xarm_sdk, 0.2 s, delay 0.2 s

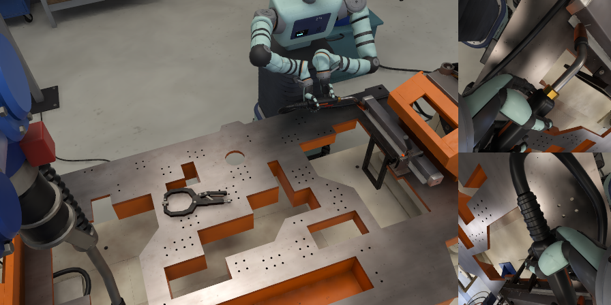R 510 -115 132, 97 24 -8, -5 -15 -99, 4, tips 11 28 101, 18 50 102, 4 38 102. L 484 -29 125, 96 -9 -26, 26 -1 96, 55, tips 12 -6 105, 18 -73 106, 3 -73 106. Base. Camera 1758 -837 1435, -65 15 -75, 29 95 -6
right.set_servo_cartesian([509.8, -115.4, 131.8, -94.8, -7.5, -75.7])
right.set_gripper_position(38)
right.move_thumb(11.4, 28.0, 101.1)
right.move_index(18.0, 50.3, 102.4)
right.move_middle(3.6, 38.0, 101.9)
left.set_servo_cartesian([483.8, -29.0, 124.7, 105.2, 1.0, 85.0])
left.set_gripper_position(579)
left.move_thumb(12.3, -5.7, 104.6)
left.move_index(18.0, -73.1, 105.6)
left.move_middle(3.4, -73.3, 105.5)
base.move(0.0, 0.0, 0.0)

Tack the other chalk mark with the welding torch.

right.set_servo_cartesian([516.4, -113.0, 126.2, -95.3, -7.6, -75.1])
right.set_gripper_position(0)
right.move_thumb(13.4, 53.0, 91.1)
right.move_index(18.0, 49.3, 102.2)
right.move_middle(6.6, 15.0, 84.9)
left.set_servo_cartesian([483.3, -28.6, 117.9, 104.9, 2.2, 86.1])
left.set_gripper_position(577)
left.move_thumb(12.3, -6.0, 104.6)
left.move_index(17.2, -73.1, 105.6)
left.move_middle(3.3, -73.3, 105.6)
